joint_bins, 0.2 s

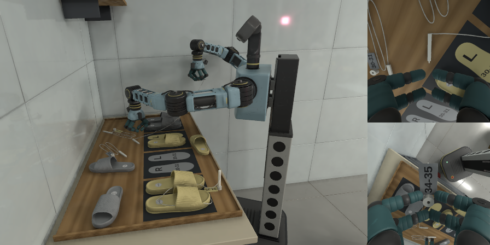R joints 117 52 -89 112 -66 104 88, 398 -186 275, 0 0 -100, -91 42 0, 17, tips 19 -17 109, 19 16 109, -19 6 108, -19 -6 108. L joints 84 32 -83 60 -96 91 -93, 600 236 80, 0 0 -100, -52 -86 0, 9, tips 19 13 107, 19 -13 105, -19 -12 105, -19 13 105. Torso joints 637. Base. Camera -56 1262 599, 33 -87 -37, -94 -35 -3

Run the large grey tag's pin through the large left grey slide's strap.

128 128 128 128 128 128 128 4 128 128 128 128 128 128 128 128 128 128 128 128 126 128 127 128 127 126 128 40 128 128 128 128 128 128 128 128 128 128 128 128 128 128 128 128
